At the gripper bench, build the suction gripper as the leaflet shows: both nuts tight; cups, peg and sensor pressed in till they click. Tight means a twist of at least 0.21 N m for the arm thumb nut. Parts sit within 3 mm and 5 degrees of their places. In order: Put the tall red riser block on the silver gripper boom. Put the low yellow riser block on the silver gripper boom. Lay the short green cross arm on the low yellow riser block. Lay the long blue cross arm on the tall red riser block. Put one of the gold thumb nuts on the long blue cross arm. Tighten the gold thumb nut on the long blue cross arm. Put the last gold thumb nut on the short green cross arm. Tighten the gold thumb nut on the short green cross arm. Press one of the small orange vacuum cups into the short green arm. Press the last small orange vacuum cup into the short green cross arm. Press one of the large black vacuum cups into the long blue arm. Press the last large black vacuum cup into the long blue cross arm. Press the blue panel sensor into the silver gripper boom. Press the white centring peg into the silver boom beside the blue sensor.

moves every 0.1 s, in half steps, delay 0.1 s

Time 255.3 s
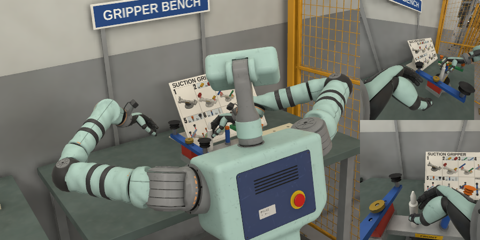C521 R522673667432572484476499597030t513518605i518561606m503560606e626624626 L468654632574568498500498400042t513488604i518434605m504433605e415646542

R569448516501514504500
R572442520499520506500
R572440522500524508500
R574448523500528508500
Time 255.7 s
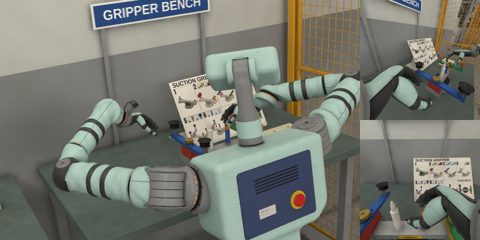C521 R535663671429570491486498599036t513515604i518564606m503563606e634621618 L468654632573568498500498400042t513488604i518434605m504433605e415646542

R577460525500532510500
R575478525500532510500
R570490522500528508500i500499500
R555494517499522506500
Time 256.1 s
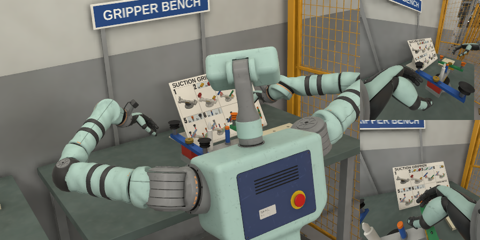C521 R553655679424564510512499599036t513515604i518564606m503563606e644619606 L468654632573568498500498400042t513488604i518434605m504433605e415646542

R537496513499516504500
R519498504500508502500
R506498499
hold
